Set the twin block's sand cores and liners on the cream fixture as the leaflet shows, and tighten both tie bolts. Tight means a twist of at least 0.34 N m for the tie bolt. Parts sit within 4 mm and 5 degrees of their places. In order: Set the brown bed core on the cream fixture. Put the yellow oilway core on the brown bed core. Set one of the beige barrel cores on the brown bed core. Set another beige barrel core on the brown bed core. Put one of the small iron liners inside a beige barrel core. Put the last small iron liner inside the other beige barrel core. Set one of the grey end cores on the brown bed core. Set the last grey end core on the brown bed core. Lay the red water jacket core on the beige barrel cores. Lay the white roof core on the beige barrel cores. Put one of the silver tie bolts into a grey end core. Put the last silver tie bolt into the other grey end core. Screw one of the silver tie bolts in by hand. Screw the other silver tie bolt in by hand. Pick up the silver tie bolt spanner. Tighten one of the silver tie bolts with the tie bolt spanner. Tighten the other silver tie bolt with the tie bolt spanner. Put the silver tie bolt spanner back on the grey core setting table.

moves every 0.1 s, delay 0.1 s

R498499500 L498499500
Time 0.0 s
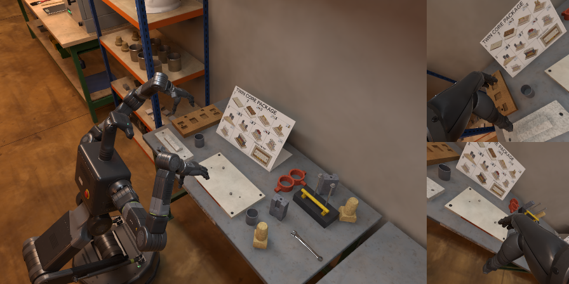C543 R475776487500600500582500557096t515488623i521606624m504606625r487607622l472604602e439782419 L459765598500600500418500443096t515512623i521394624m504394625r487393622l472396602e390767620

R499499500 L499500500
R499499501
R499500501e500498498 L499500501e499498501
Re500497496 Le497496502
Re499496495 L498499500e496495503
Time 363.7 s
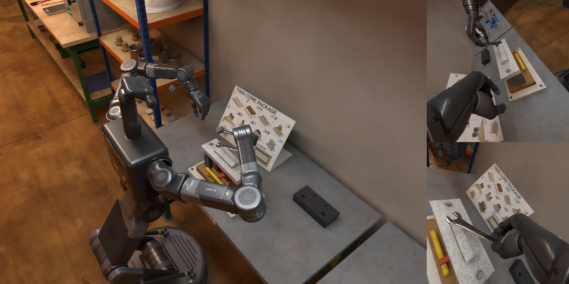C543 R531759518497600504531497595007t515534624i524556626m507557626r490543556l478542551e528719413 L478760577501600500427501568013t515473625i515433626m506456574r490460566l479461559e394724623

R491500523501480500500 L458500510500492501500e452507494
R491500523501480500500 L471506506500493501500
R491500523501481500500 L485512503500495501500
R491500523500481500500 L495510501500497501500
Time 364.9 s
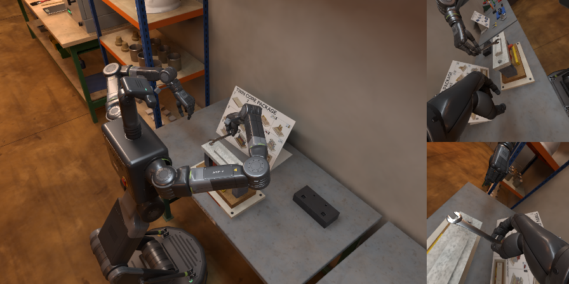C543 R519760548496600502449496586007t515534624i524556626m506557626r490543556l478542551e537721448 L463764581500600500419500558013t515473625i515433626m506456574r490460566l479461559e372728620

R489500523500480500500
R489501524500481500500
R489502525501481499500
R489504526501480499500
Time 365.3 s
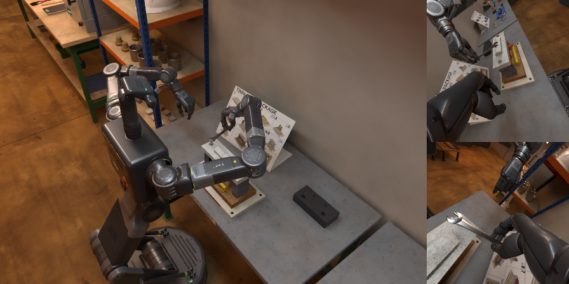C543 R515761558495600501427496568007t515534624i524556626m506557626r490543556l478542551e536725465 L463764581500600500419500558013t515473625i515433626m506456574r490460566l479461559e372728620

R488506528500480500500e485503547
R488508531500481500500
R487511534501481500500t503524490
R487515530501482500500
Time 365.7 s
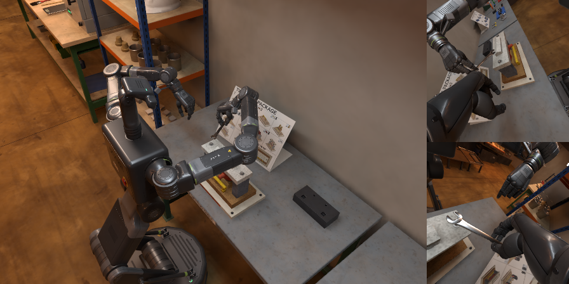C543 R510764571495600501411496545007t515534624i524556626m506557626r490543556l478542551e530727484 L463764582500600500419500558013t515473625i515433626m506456574r490460566l479461559e372728620

R490519523501484499500
R495517514501488499500
R498514506500491500500
R500507500500495500500
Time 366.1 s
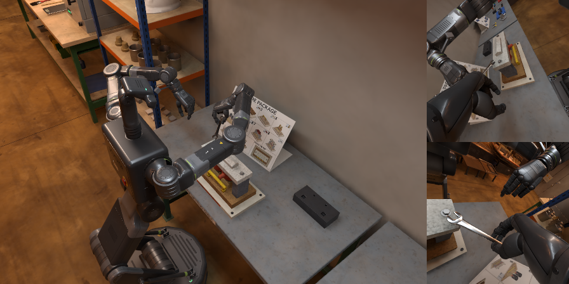C543 R506772580495600500403495525007t515534624i524556626m506557626r490543556l478542551e519731502 L463764582500600500419500558013t515473625i515433626m506456574r490460566l479461559e372728620

hold
hold
hold
hold
hold
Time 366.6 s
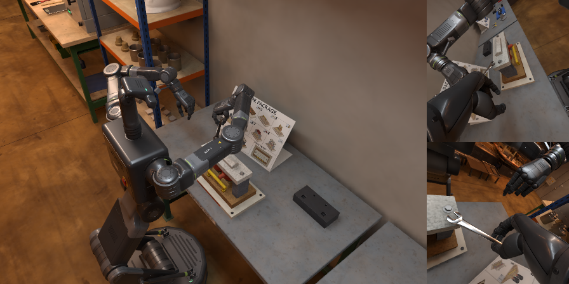C543 R506773580495600500403495522007t515534624i524556626m506557626r490543556l478542551e517732504 L463764581500600500419500559013t515473625i515433626m506456574r490460566l479461559e372728620

R500499498 L500499498
hold
hold
R500498498 L500499498
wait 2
R499502498499502501500t504524491i496486494
R498506497498503502500
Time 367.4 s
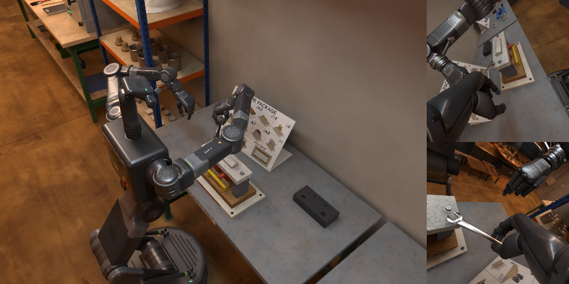C543 R507773580495600500403495522007t515534624i524556626m506557626r490543556l478542551e518732504 L463764581500600500419500558013t515473625i515433626m506456574r490460566l479461559e373728620

R497509497497504502500
R497508497497504502500
R498504497
R499501498
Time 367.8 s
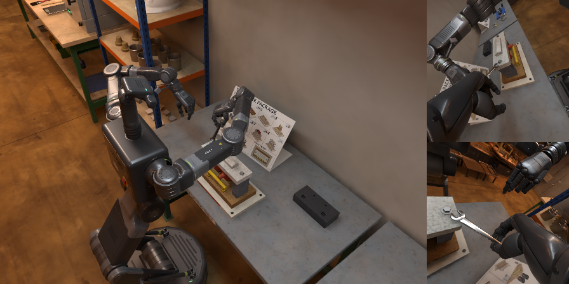C543 R506777580492600497404494527007t516534624i522557626m506555625r490543556l478542551e518735503 L463764581500600500419500558013t515473625i515433626m506456574r490460566l479461559e373728620

hold
Rt501524491m500490495
hold
R500497499500499500500
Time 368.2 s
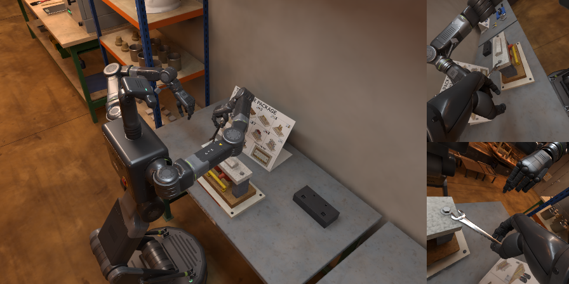C543 R505777580492600497404493528007t516534624i522557626m506555625r490543556l478542551e518735503 L463764581500600500419500558013t515473625i515433626m506456574r490460566l479461559e373728620

R500496500499496500500
R499494501498494500500i499487495
R499494501497493500500
R499497499497494500500
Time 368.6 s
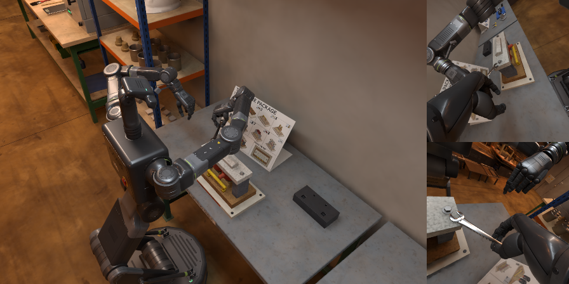C543 R506777580492600495403493523007t516534624i522556626m506556625r490543556l478542551e515734507 L463764581500600500419500558013t515473625i515433626m506456574r490460566l479461559e373728620

R498503497498496500500
R498505496
R499503496500499500500
hold
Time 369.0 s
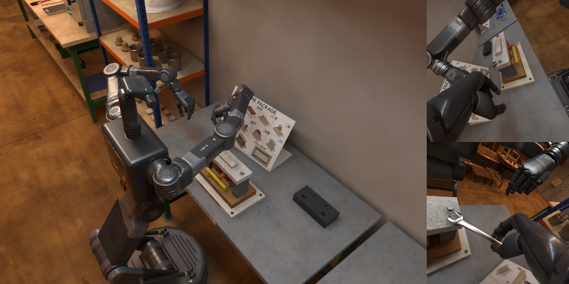C543 R505777580492599491402494517007t516534624i524556626m506556625r490543556l478542551e511734511 L463764581500600500419500558013t515473625i515433626m506456574r490460566l479461559e373728620

hold
hold
hold
hold
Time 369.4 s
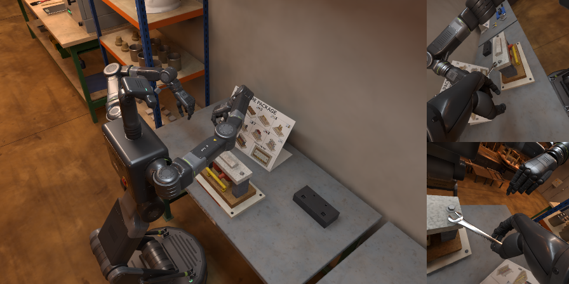C543 R505778580492599492402494517007t516534624i524556626m506556625r490543556l478542551e511735511 L463764581500600500419500558013t515473625i515433626m506456574r490460566l479461559e373728620

R499499497499501500500
R499499497499502500500
R499499497500502500500
R499498498500502500500
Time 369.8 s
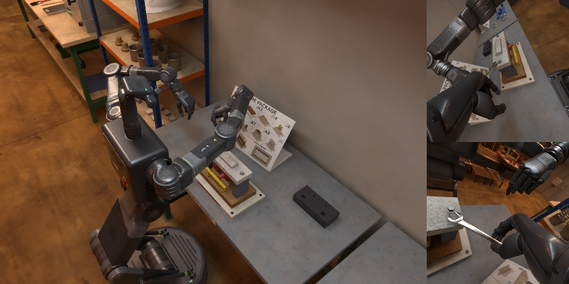C543 R505778579492599491402494518007t516534624i524556626m506556625r490543556l478542551e511735510 L463764581500600500419500558013t515473625i515433626m506456574r490460566l479461559e373728620

R499498498499502500500
R498498498499502500500e501496497
R498499497e502496497
R499499496500502500500
